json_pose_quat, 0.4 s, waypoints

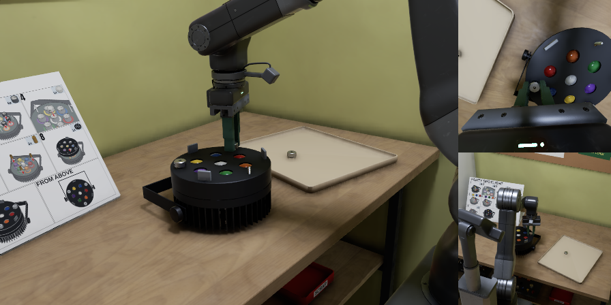R 541 31 117, 0 0 -100, -39 92 0, 22. Base. Camera -49 677 414, 64 -69 -34, -74 -67 -4
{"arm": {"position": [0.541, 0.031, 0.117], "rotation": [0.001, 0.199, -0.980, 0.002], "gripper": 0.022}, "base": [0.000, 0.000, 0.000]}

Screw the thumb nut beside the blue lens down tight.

{"arm": {"position": [0.540, 0.031, 0.117], "rotation": [0.002, 0.197, -0.980, 0.001], "gripper": 0.033}}
